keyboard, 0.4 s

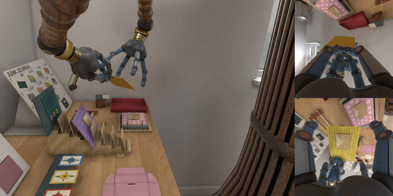R -99 195 968, -31 85 -43, 44 -28 -86, 195, tips 0 -109 179, 109 0 179, 0 109 179, -109 0 179. L -170 187 883, 49 50 71, -75 65 6, 1, tips 0 10 178, 11 0 178, 0 -10 178, -11 0 178. Base. Camera 434, 2 30 95, 100 -6 0

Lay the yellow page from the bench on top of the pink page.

R> e1 x1 L> d2 f2 w9 e2 j3 x1
